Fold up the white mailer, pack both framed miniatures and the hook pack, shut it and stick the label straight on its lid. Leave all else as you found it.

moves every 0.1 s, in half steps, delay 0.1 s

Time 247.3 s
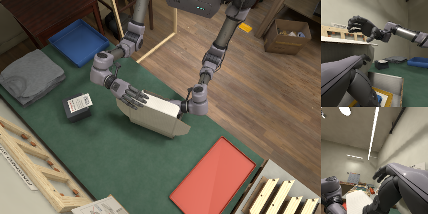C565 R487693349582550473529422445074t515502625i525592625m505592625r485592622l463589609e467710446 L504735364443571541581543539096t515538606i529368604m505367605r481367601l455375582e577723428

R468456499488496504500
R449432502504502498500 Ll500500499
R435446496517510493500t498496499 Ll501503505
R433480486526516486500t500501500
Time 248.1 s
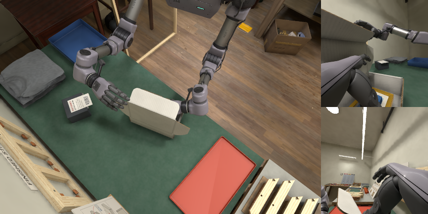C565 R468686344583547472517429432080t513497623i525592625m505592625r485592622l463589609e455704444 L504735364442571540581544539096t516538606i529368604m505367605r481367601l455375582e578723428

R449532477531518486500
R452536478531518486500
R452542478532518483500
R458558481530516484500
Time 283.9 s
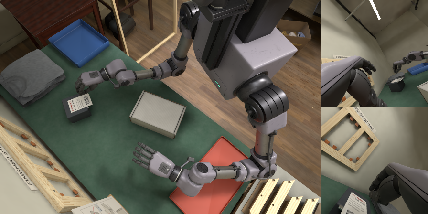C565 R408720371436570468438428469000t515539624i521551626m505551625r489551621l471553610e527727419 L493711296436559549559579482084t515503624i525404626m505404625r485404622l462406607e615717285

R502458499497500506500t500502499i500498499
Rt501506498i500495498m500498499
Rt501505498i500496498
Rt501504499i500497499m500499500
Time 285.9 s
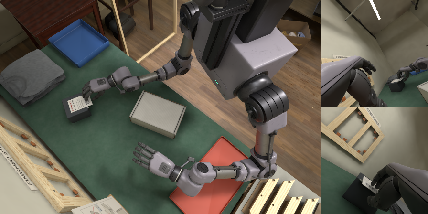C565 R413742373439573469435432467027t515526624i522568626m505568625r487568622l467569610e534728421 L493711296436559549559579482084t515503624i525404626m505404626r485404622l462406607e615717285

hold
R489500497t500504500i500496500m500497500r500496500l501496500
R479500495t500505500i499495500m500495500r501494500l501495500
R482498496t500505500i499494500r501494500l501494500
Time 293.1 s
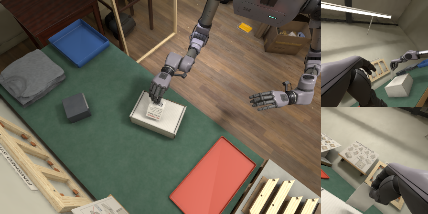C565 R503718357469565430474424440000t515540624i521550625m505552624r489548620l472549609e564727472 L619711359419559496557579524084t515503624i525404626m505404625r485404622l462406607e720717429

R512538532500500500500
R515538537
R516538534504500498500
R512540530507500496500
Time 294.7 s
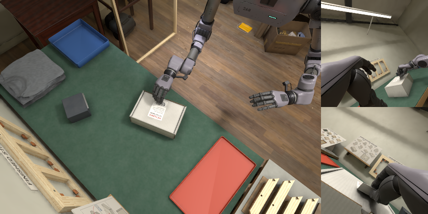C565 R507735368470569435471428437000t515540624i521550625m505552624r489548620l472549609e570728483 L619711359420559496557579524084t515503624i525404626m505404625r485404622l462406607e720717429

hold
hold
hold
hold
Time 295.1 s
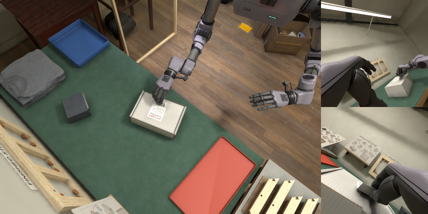C565 R507735367469569435470428437000t515540624i521550625m505552624r489548620l472549609e571728482 L619711360419559496557579524084t515503624i525404626m505404626r485404622l462406607e720717429

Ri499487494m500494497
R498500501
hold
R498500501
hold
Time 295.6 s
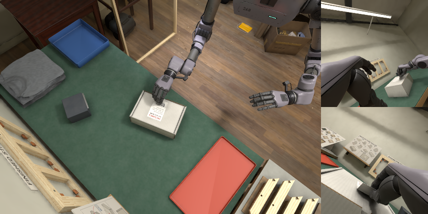C565 R507735367469569435470428437000t515540624i521549624m505552623r489548620l472549609e570728482 L619711360419559496557579524084t515503624i525404626m505404625r485404622l462406607e720717429

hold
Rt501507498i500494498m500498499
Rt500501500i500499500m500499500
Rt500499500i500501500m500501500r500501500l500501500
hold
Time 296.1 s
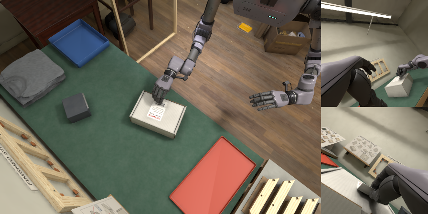C565 R507735367469569435470428437000t514539624i521550625m505552624r489548620l472549609e570728482 L619711360420559496557579524084t515503624i525404626m505404626r485404622l462406607e720717429

Rt500499500i500501500m500502500r500502500l500502500
Rt500499500i500501500r500502500l500502500
Rt500495500i500505500m500505500r499506500l499505500
Rt501491500i501510500m500507501r499511501l498511501
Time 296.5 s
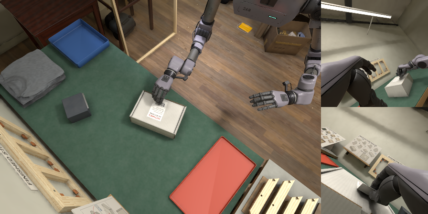C565 R507735367469569435470428437000t514538624i521551625m505554624r489550620l471550609e570728482 L619711360420559496557579524084t515503624i525404626m505404625r485404622l462406607e720717429

Rt501491500i501510500m500507501l498508500
Rt501493500r499507501l499506500
Rt501496500l499505500
hold
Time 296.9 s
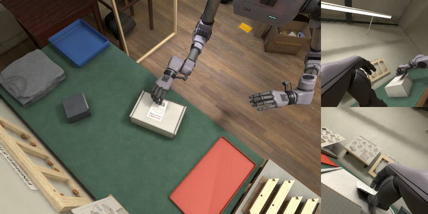C565 R507735367469569435470428437018t514528624i522562625m505562625r488562621l469560609e570728482 L619711359419559496557579524084t515503624i525404626m505404626r485404622l462406607e720717429

Rt502499500
hold
Rt501502501
Rt499504501m500501501
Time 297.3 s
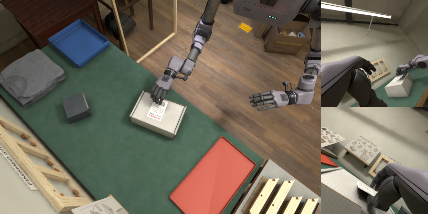C565 R507735367469569435470428437020t516527624i522562625m505562625r488563621l468564609e570728482 L619711360420559496557579524084t515503624i525404626m505404625r485404622l462406607e720717429

Rt499504500
R498496496505500497500t499497500i501506501m500506501r499506500l499506500
R494492489519496492500t500492500i501510501m500509500r499509500l498509500
R492488486527494488500t500489500i501512501m500511500r499511500l498510500
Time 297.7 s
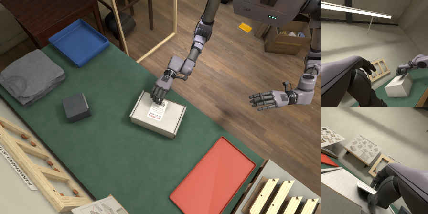C565 R507735367469571436470429436019t515530625i522563625m505564626r488564621l468565609e570728482 L619711360420559496557579524084t515503624i525404626m505404625r485404622l462406607e720717429

R492488486529492487500t500489500i501511500m500511500r499511500l498510500
R496492488531492486500t500489500i501511500m500511500r499511500l498509500
R498496488531492486500t500489500i501511500m500511500r499511500l498508500
R496496488531492486500t500489500i501511500m500511500r499511500l498507500
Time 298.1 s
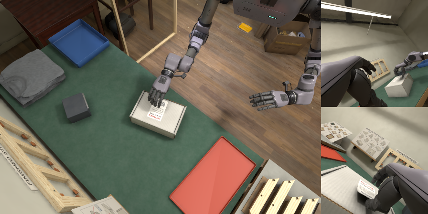C565 R506734365479584450468446422047t515516625i523578626m505578626r486579622l465579610e564727475 L619711360419559496557579524084t515503624i525404626m505404625r485404622l462406607e720717429

R496498488529492487500t500491500m500508500r499508500l499506500
R496498488529492487500
R498500488530494484500
R498500488531494486500l499503499
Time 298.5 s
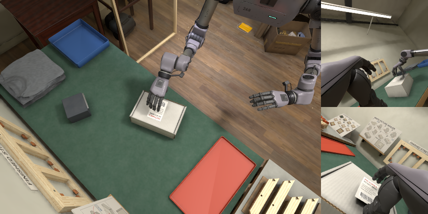C565 R506734363490594469468467411070t515504625i524589626m505589626r485590622l464587610e557724465 L619711360419559496557579524084t515503624i525404626m505404625r485404622l462406607e720717429

R496504488531492486500
R498506488529492487500
R499504489529492487500
R501506488529492487500
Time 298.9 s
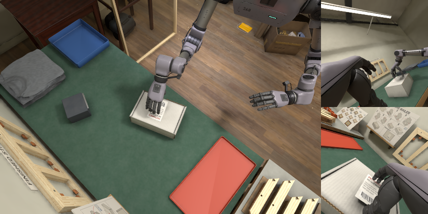C565 R506735362501599490471491405071t515503625i524589626m505590626r485590622l463590609e551719453 L619711360419559496557579524084t515503624i525404626m505404625r485404622l462406607e720717429

R499506489529494487500
R498506492524494490500
hold
R500502500504500498500
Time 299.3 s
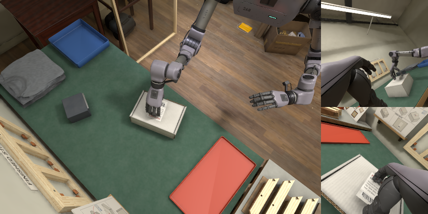C565 R506736360510599511477513404071t515503625i524589626m505590626r485590622l463590609e547712441 L619711359419559496557579524084t515503624i525404626m505404625r485404622l462406607e720717429

hold
hold
R501506497t500503500i500499500m500499500
R501514497t500509500i500497500m500497499
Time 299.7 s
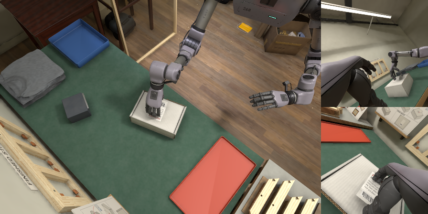C565 R506736360511599512476514404071t515503625i524589626m505590626r485590622l463590609e547712441 L619711359419559496557579524084t515503624i525404626m505404625r485404622l462406607e720717429

R499514498t501513500i500494500m500497500
R501508502t500509500i500496500m500499500
R502496508t500501500i500499500m500501501
R506484515t500496500i500502500m500502501
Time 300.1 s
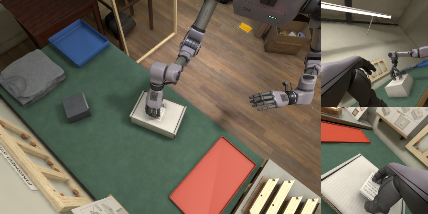C565 R506737360510599511476513404056t515515625i524584626m505587625r485590622l463590609e547712441 L619711359419559496557579523084t515503624i525404626m505404625r485404622l462406607e720717429

R516488534502508499500t500494500i500503500
R527500551500514500500t500493500m500499500r500498500l501497501
R523516542t500492500i500504500m500502500r500501500l500499500
R509520518r500501500
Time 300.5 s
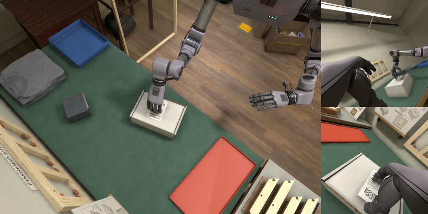C565 R509735366511599511471513405063t515509625i524587626m505588625r485590622l463590609e550716446 L619711359419559496557579523084t515503624i525404626m505404625r485404622l462406607e720717429

R499514498r500501500
R499508498502500499500l500499501
R503496505m500505501
R505484513502502499500i500501499m500506501l500500501
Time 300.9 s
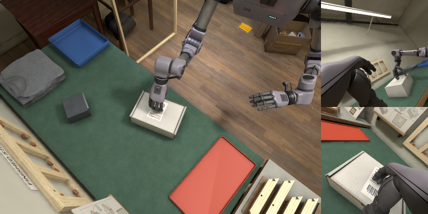C565 R510737368511599510470513405070t515503625i524590626m505587625r485590622l463589609e551718449 L619711359419559496557579524084t515503624i525404626m505404626r485404622l462406607e720717429

R515488533502508499500l500501500
R524500549502514499500m500501500
R522516541502510499500m500499500
R511520517l500501500
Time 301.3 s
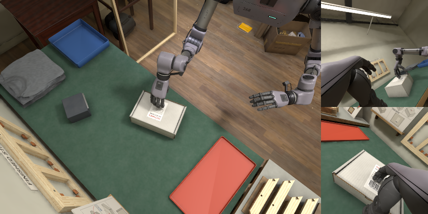C565 R513736374512599510465514407072t515503625i524590625m505592626r485590622l463589609e553720453 L619711359419559496557579523084t515503624i525404626m505404625r485404622l462406607e720717429

R500514500
Rm500499500
R502510504
Rm500502501
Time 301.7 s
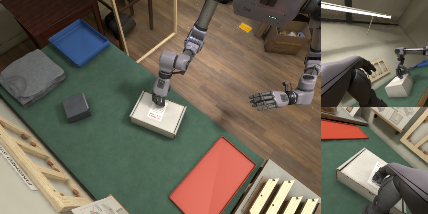C565 R514737376512599509464513408071t515503625i524590625m505589624r485590622l463589609e555721456 L619711359419559496557579523084t515503624i525404626m505404625r485404622l462406607e720716429

hold
hold
R498474505502502499500m500502502
R493442508500502500500
R472428515492500506500
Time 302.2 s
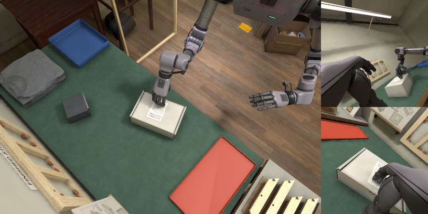C565 R514734377512599509463513408072t515503625i524590625m505591626r485590622l463589609e553721455 L619712360420559496557579524084t515503624i525404626m505404626r485404622l462406607e720717429

R452438528486500512500m500499499
R440450541482500514500
R436458546481500515500
R435462544479500516500
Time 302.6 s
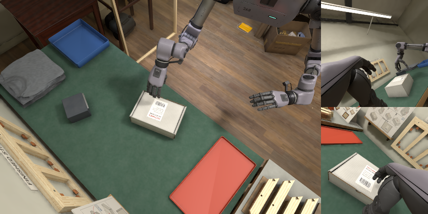C565 R504722382503600499462500407072t515503625i524590625m505590625r485590622l463589609e538719467 L619711360419559496557579524084t515503624i525404626m505404625r485404622l462406607e720716429

R439466539479500516500
R463478524487498509500
R487492509
hold
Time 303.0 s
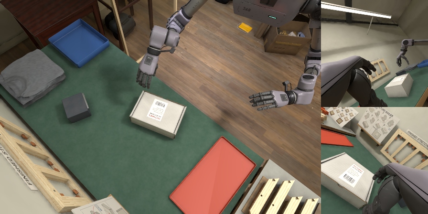C565 R493716389495599488464487408072t515503625i524590625m505590625r485590622l463589609e526713484 L619711360419559497557579524084t515503624i525404626m505404625r485404622l462406607e720717429

hold
hold
hold
hold
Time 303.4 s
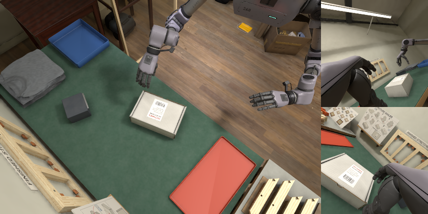C565 R493716388495599487464486408072t515503625i524590625m505590625r485590622l463589609e526713484 L619711360419559496557579524084t515503624i525404626m505404626r485404622l462406607e720717429

hold
hold
hold
hold
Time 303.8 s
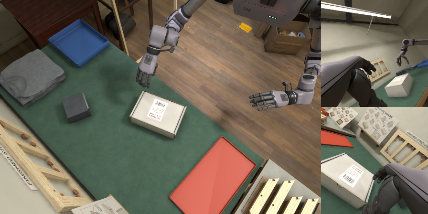C565 R493716388495599487464486408072t515503625i524590625m505590625r485590622l463589609e526713484 L619711360419559496557579524084t515503624i525404626m505404625r485404622l462406607e720717429

hold
hold
hold
hold
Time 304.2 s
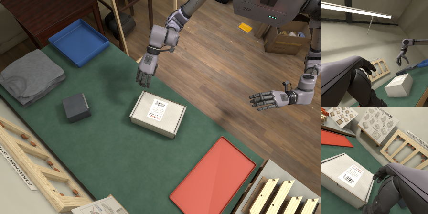C565 R493716388495599487464486408072t515503625i524590625m505590625r485590622l463589609e526713484 L619711360419559496557579524084t515503624i525404626m505404625r485404622l462406607e720717429

done
